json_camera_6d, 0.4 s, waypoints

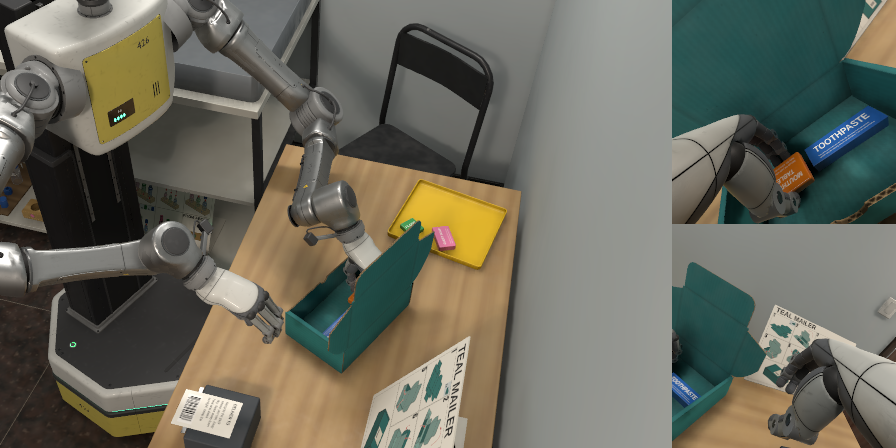R -137 181 1430, 24 65 72, 86 20 -47, 36, tips 14 25 134, 25 77 135, 6 77 135, -11 78 131. L 61 156 1724, -6 69 72, -78 -48 40, 41, tips 14 -23 134, 25 -80 135, 7 -80 135, -11 -79 132. Base. Camera 2137, 5 -69 -72
{"right": {"position": [-0.137, 0.181, 1.430], "rotation": [0.447, -0.735, 0.510, 0.861, 0.200, -0.468], "gripper": 0.036, "thumb": [0.014, 0.025, 0.134], "index": [0.025, 0.077, 0.135], "middle": [0.006, 0.077, 0.135], "ring": [-0.011, 0.078, 0.131]}, "left": {"position": [0.061, 0.156, 1.724], "rotation": [-0.628, 0.536, -0.564, -0.776, -0.484, 0.404], "gripper": 0.041, "thumb": [0.014, -0.023, 0.134], "index": [0.025, -0.080, 0.135], "middle": [0.007, -0.080, 0.135], "ring": [-0.011, -0.079, 0.132]}, "base": [0.000, 0.000, 0.000]}

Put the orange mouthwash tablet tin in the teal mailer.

{"right": {"position": [-0.137, 0.181, 1.430], "rotation": [0.447, -0.734, 0.511, 0.861, 0.199, -0.467], "gripper": 0.036, "thumb": [0.014, 0.025, 0.134], "index": [0.025, 0.077, 0.135], "middle": [0.006, 0.077, 0.135], "ring": [-0.011, 0.077, 0.131]}, "left": {"position": [0.062, 0.166, 1.734], "rotation": [-0.626, 0.536, -0.566, -0.778, -0.480, 0.406], "gripper": 0.042, "thumb": [0.014, -0.022, 0.134], "index": [0.025, -0.081, 0.135], "middle": [0.007, -0.081, 0.135], "ring": [-0.011, -0.080, 0.131]}, "base": [0.000, 0.000, 0.000]}
